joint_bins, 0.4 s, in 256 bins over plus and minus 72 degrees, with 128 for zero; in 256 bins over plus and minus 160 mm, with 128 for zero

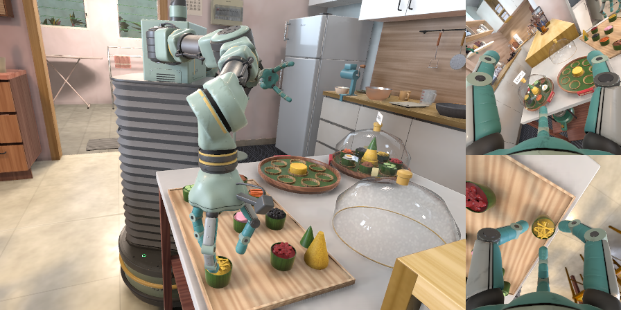R joints 92 40 113 56 -78 -80 83, 338 -753 791, 6 -6 -100, -90 -43 -3, 56, tips 0 -36 147, 31 18 146, -31 18 147. L joints 20 27 -19 141 -141 64 -116, 434 26 998, 52 -85 -7, -85 -51 -12, 142, tips 0 82 147, 71 -41 147, -71 -41 147. Torso joints 290. Base. Camera 398 -1141 1110, -11 93 -35, 99 14 5

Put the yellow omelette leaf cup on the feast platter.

123 129 131 126 130 130 128 101 128 128 128 128 128 128 128 128 128 128 128 128 128 128 128 128 255 128 128 128 128 128 128 128 128 128 128 128 128 128
